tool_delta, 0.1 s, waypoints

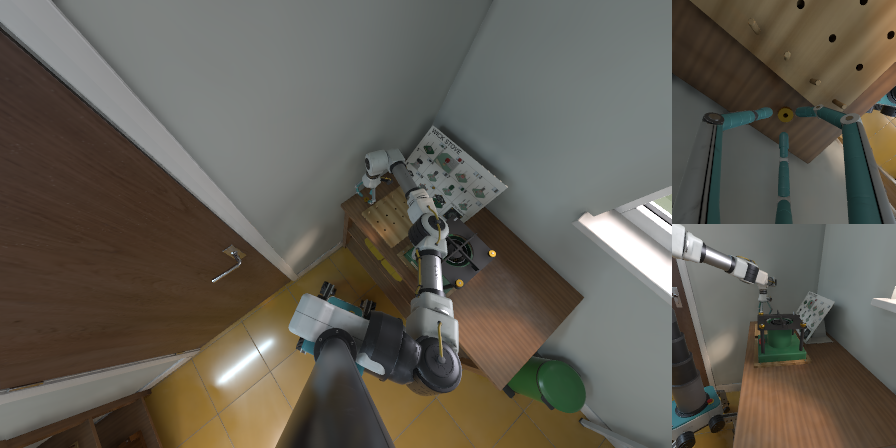R 157 1093 583, 0 100 0, -69 0 -72, 41, tips 0 -27 200, 24 13 200, -23 13 200. Base. Camera 1137, 0 93 37, 100 0 0

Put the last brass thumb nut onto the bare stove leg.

R501502528500499500499t500502500i499500500m501499500 B500499500
